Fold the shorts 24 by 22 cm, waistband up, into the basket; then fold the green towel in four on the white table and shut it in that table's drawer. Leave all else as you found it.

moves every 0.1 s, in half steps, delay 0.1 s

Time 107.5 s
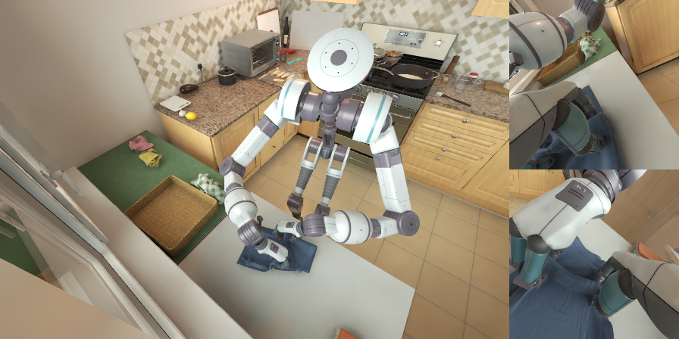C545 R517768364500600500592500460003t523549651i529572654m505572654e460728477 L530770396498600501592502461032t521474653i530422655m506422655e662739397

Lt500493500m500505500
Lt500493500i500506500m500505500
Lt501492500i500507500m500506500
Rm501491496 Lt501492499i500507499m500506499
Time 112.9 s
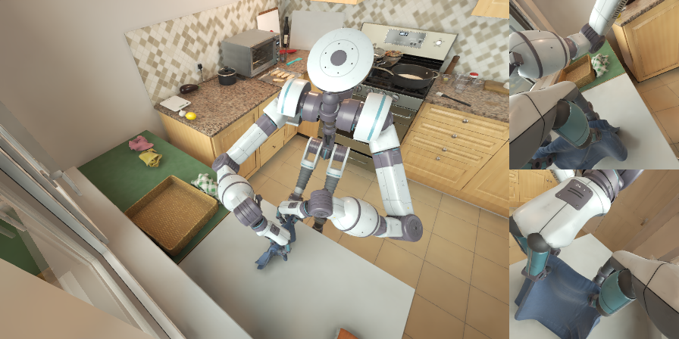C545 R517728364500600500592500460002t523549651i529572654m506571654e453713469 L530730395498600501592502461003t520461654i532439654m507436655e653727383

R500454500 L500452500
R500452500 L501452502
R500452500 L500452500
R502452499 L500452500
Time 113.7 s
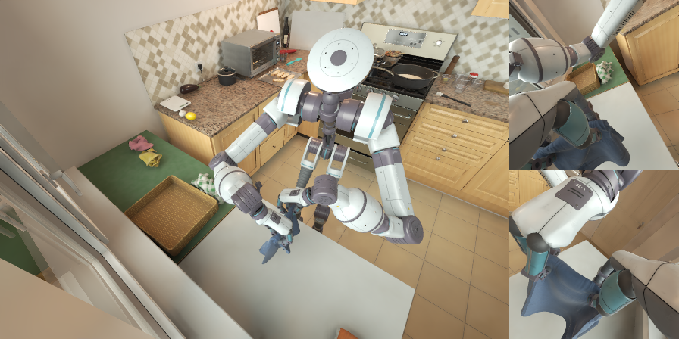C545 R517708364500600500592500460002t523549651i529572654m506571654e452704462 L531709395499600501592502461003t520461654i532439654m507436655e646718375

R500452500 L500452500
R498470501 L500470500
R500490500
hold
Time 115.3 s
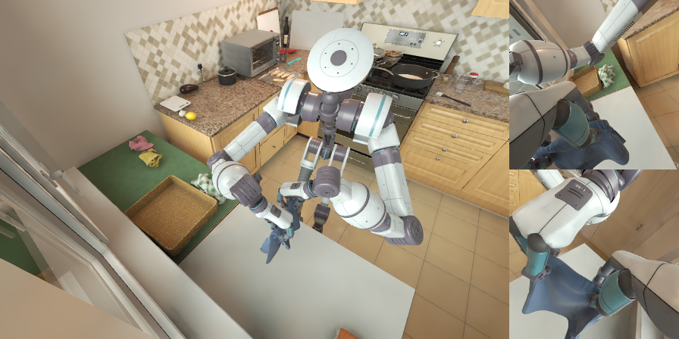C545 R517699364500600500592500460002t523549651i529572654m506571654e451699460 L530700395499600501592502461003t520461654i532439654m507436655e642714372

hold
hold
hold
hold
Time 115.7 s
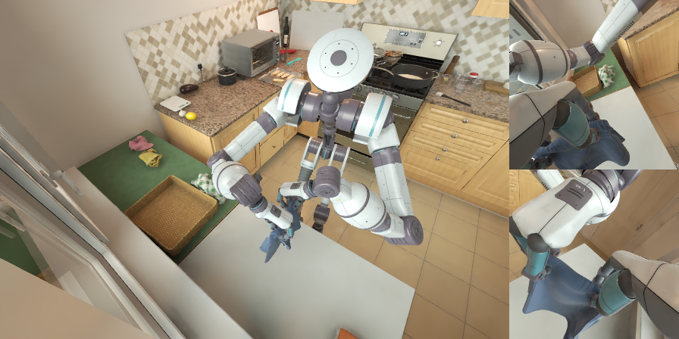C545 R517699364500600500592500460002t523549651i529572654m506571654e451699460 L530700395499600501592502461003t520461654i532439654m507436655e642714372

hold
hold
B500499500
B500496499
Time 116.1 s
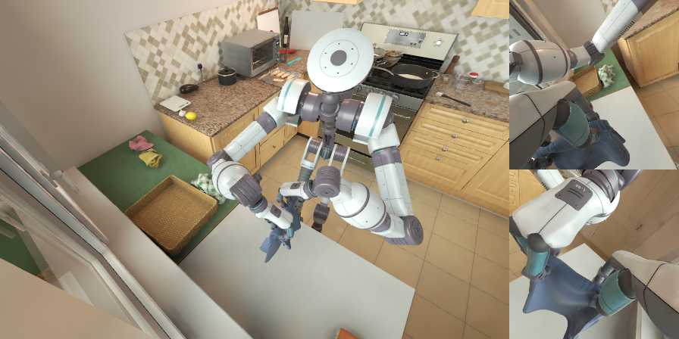C545 R517699364500600500592500460002t523549651i529572654m506571654e451699460 L530700395499600501592502461003t520461654i532439654m507436655e642714372

B499493498
B499489498
L497498504 B499486497
B500483497
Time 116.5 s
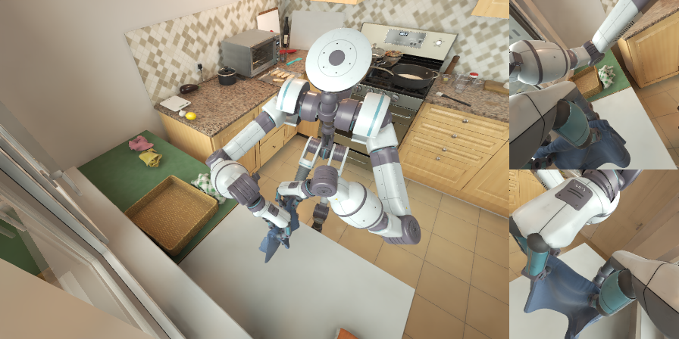C545 R514699366500600501592500460002t523549651i529572654m506571654e448699462 L528700397498600501592502460003t520461654i532439654m507436655e639714373

B499481496
B499478496
B499475495
B499473494
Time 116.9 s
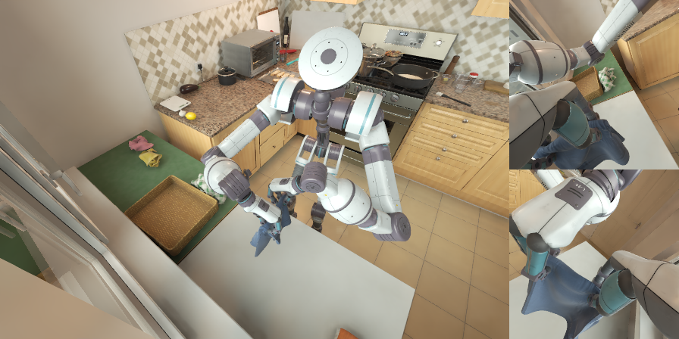C545 R506699371500600501591500459002t523549651i529572654m506571654e441699468 L519700402499600501591502459003t520461654i532439654m507436655e631714377

B498471493
B498469493
B498467493
B498465493
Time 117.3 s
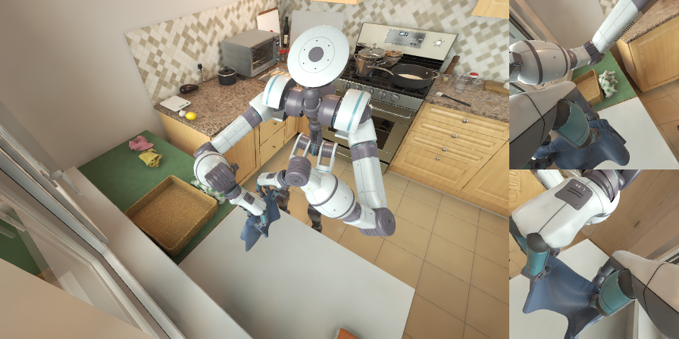C545 R492699379500600500590500457002t523549651i529572654m506571654e429699477 L507700410499600501590502457003t520461654i532439654m507436655e618714383

B498463493
B498462492
B498461492
B498461492
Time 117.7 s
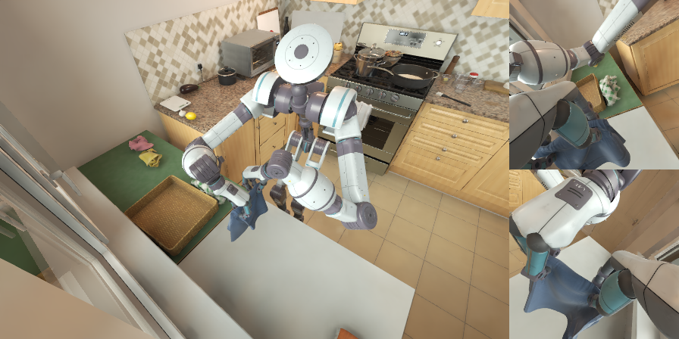C545 R476699390500600500589500455002t523549651i529572654m506571654e415699489 L491700420499600501590502456003t520461654i532439654m507436655e601714390

B498461492
B498460492
B498460492
B498460491
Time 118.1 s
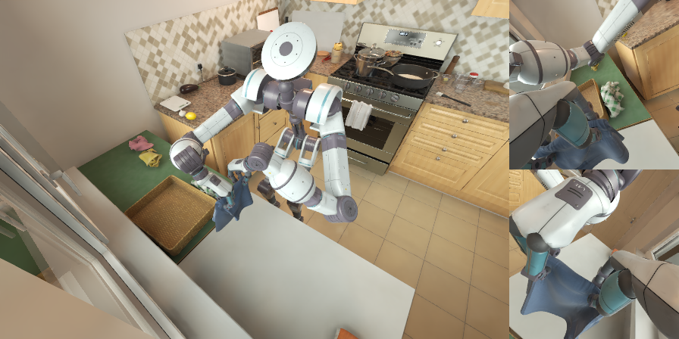C545 R459699402500600500588500453002t523549651i529572654m506571654e400699502 L474700432499600501588502453003t520461654i532439654m507436655e584714399

B498461491
B498462492
B498463493
B498464493
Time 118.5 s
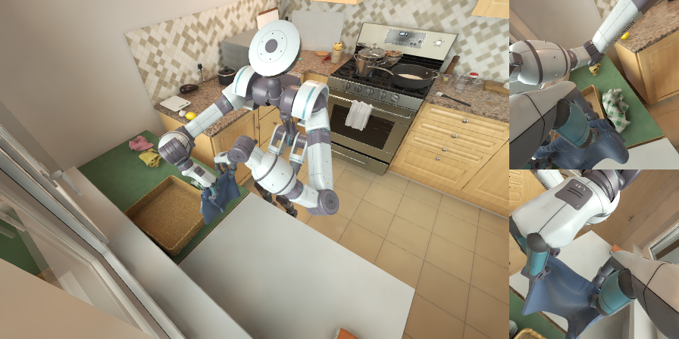C545 R443699413500600500587500451002t523549651i529572654m506571654e385699516 L460700442499600501587502451003t520461654i532439654m507436655e566714408

B498465493
B498467493
B498469493
B499471494
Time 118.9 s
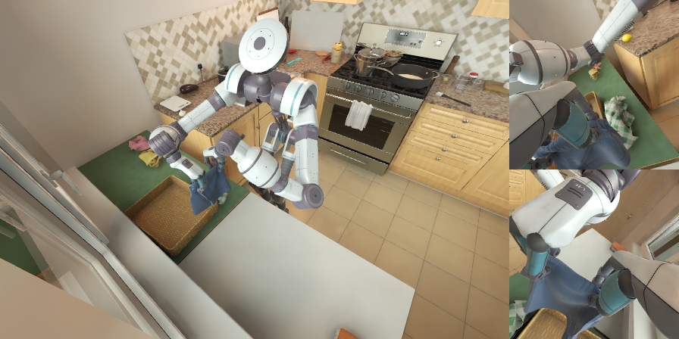C545 R426699426500600500586500449002t523549651i529572654m506571654e373699529 L444700455499600501586502449003t520461654i532439654m507436655e552714417

B499474495
B499477495
B499479495
R502498499 B499481496
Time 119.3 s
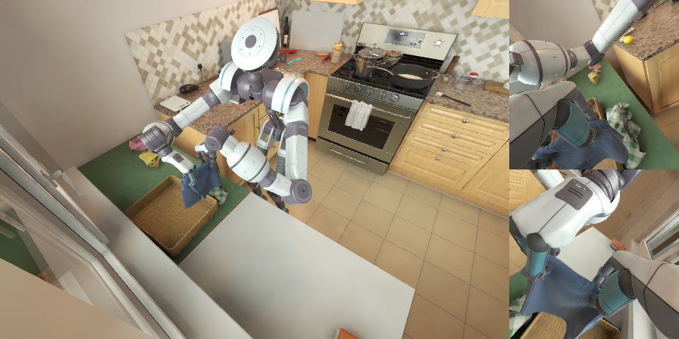C545 R415699434500600500585500447002t523549651i529572654m506571654e363699538 L433700463499600501585502448003t520461654i532439654m507436655e540714424

B499484497
B499487497
B500491498
B500494499
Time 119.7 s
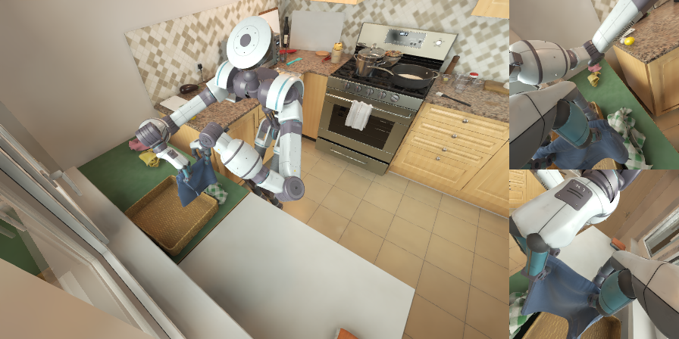C545 R408699440500600500584500446002t523549651i529572654m506571654e357699544 L426700469499600501585502447003t520461654i532439654m507436655e533714428

hold
hold
hold
hold
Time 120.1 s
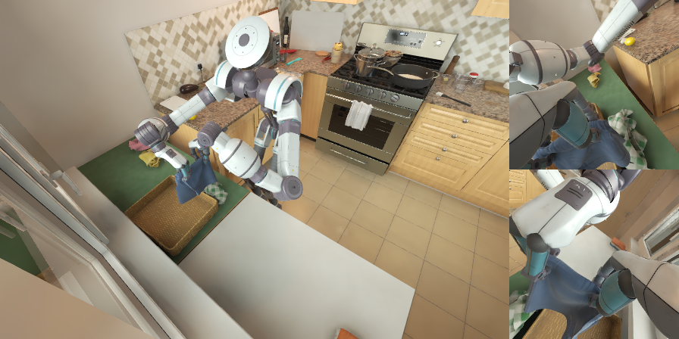C545 R407699441500600500584500446002t523549651i529572654m506571654e356699546 L425700470499600501585502447003t520461654i532439654m507436655e531714429

hold
hold
hold
hold
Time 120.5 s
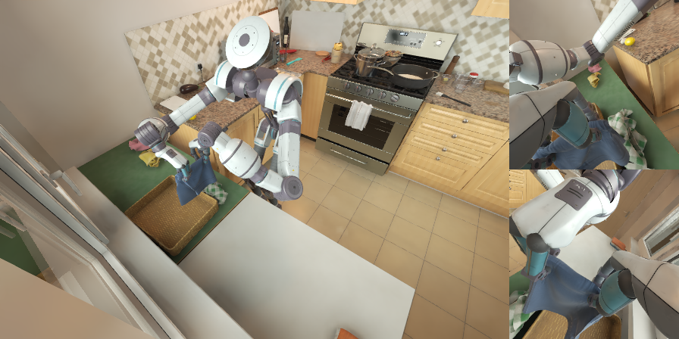C545 R407699441500600500584500446002t523549651i529572654m506571654e356699546 L425700470499600501585502447003t520461654i532439654m507436655e532714429

hold
hold
hold
hold
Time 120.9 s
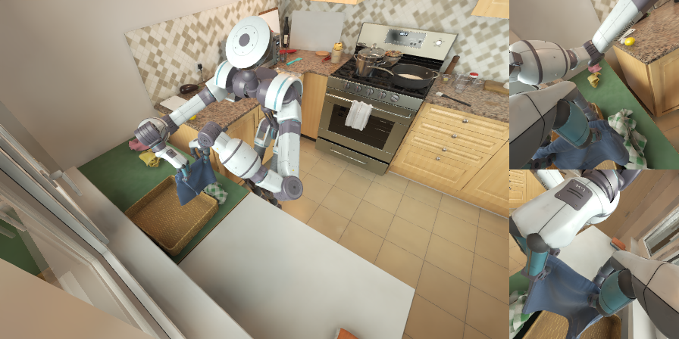C545 R407699441500600500584500446002t523549651i529572654m506571654e356699546 L425700470499600501585502447003t520461654i532439654m507436655e532714429

hold
hold
hold
hold
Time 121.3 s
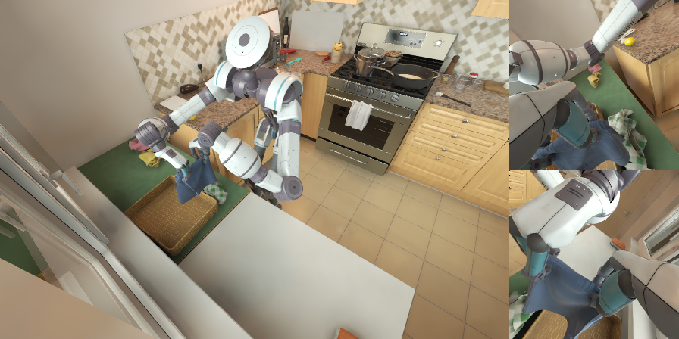C545 R407699441500600500584500446002t523549651i529572654m506571654e356699546 L425700470499600501585502447003t520461654i532439654m507436655e532714429

hold
hold
hold
hold
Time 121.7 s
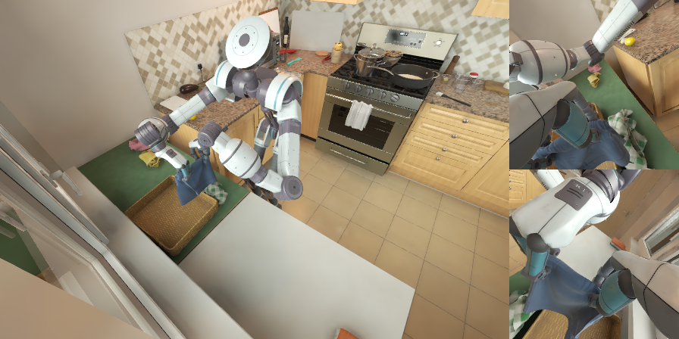C545 R407699441500600500584500446002t523549651i529572654m506571654e356699546 L425700470499600501585502447003t520461654i532439654m507436655e532714429

hold
hold
hold
hold
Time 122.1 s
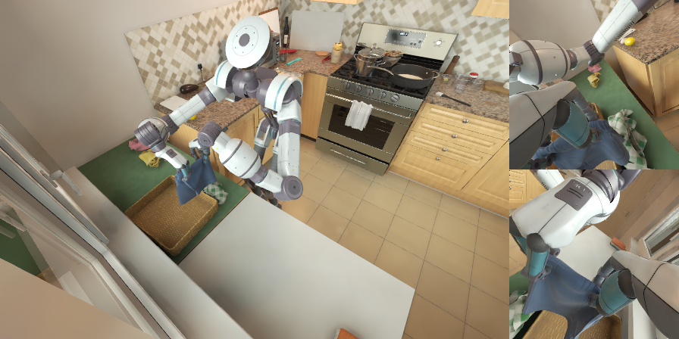C545 R407699441500600500584500446002t523549651i529572654m506571654e356699546 L425700470499600501585502447003t520461654i532439654m507436655e532714429

hold
hold
R493500485502500499500 L495496486502500499500
R488500469503500498500 L489494470503500498500
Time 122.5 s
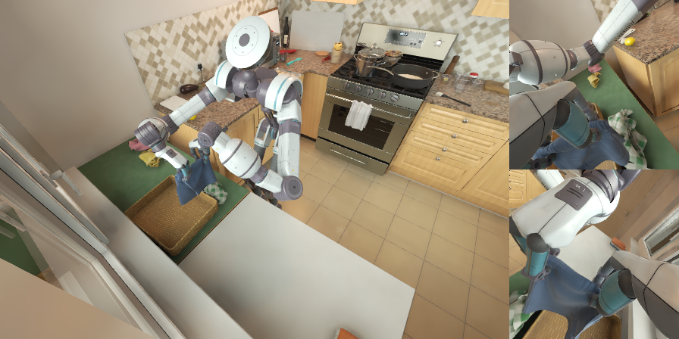C545 R407699441500600500584500446002t523549651i529572654m506571654e356699546 L425700470499600501585502447003t520461654i532439654m507436655e532714429

R485500461503500498500 L486492463505500496500
R486502460503500498500 L487494464
R486502463503500498500 L489494466503500498500
R487500464 L489494466504500499500
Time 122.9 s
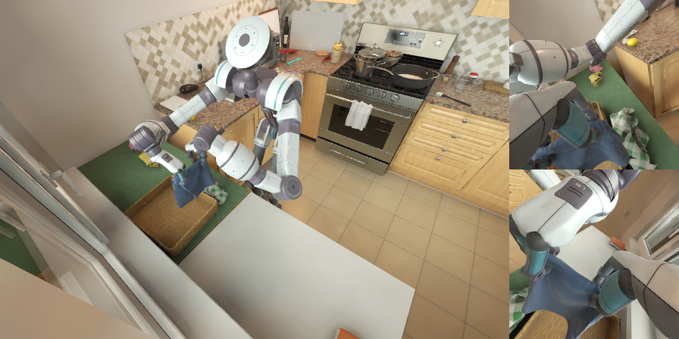C545 R404699434502600503584500447002t523549651i529572654m506571654e358697540 L422699463501600504585501447003t520461654i532439654m507436655e530712428

R487500464503500500500 L489494466504500499500
R487502464504500499500 L489496466503500498500
R487502464503500498500 L489496466503500498500
R487504464502502499500 L490496467503500498500
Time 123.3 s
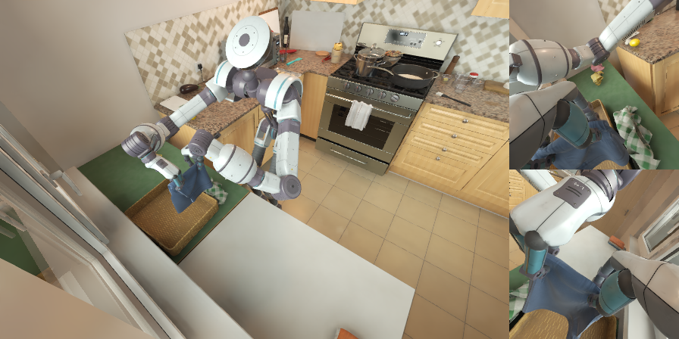C545 R402699427504600506585500447002t523549651i529572654m506571654e361694533 L420698457502600507585502447003t520461654i532439654m507436655e529710427

R489504466502502499500 L490498467503500498500
R489504466504500499500 L490498467503500498500
R489506466508500497500 L490498467506498495500
R490510465508500494500 L490500465511498494500
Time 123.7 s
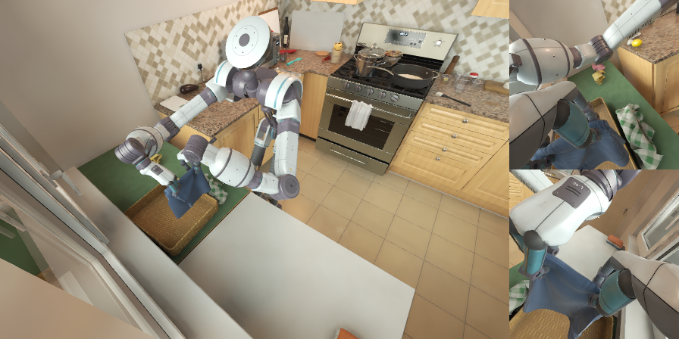C545 R399700419506599509584500446002t523549651i529572654m506571654e365691527 L418698448505599510584502446003t520461654i532439654m507436655e526708426

R487516464509500493500 L490502465512500493500
R487520464511500494500 L490504467511500491500
R490524465511500494500 L491502469511500491500
R491526469511500494500 L492502471509500493500
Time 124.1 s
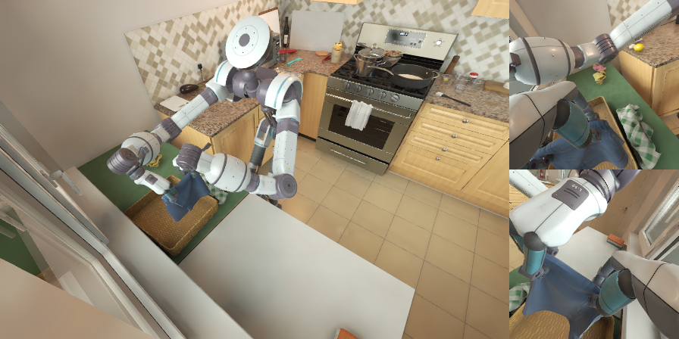C545 R397703412511598517584500446002t523549651i529572654m506571654e370687518 L416698441510598518585502447003t520461654i532439654m507436655e523706426

R494516479 L495500481506500495500
Rt501522491
hold
hold
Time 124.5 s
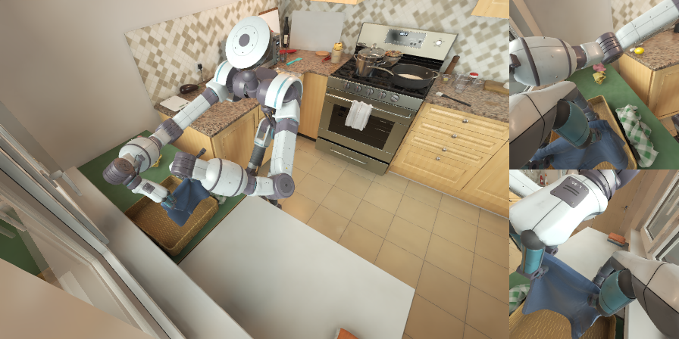C545 R396706408514596522584500446002t523549651i529572654m506571654e374685513 L414699437513596524585501447003t520461654i532440654m507436655e521705425

hold
L501500502
hold
hold
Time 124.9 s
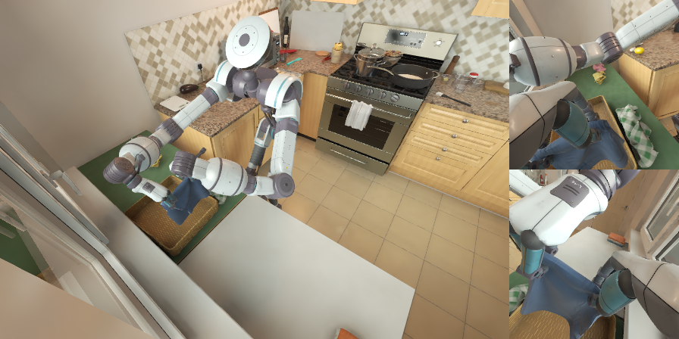C545 R396706408514597522584500446002t523549651i529572654m506571654e374685513 L414699437513596523585501447003t520461654i532440654m507436655e521705425

hold
hold
hold
hold
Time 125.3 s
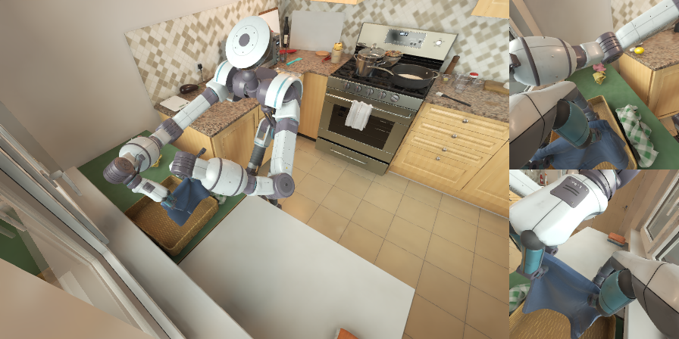C545 R396706408514597522584500446002t523549651i529572654m506571654e374685513 L414699437513596523585501447003t520461654i532440654m507436655e521705425

hold
hold
hold
hold
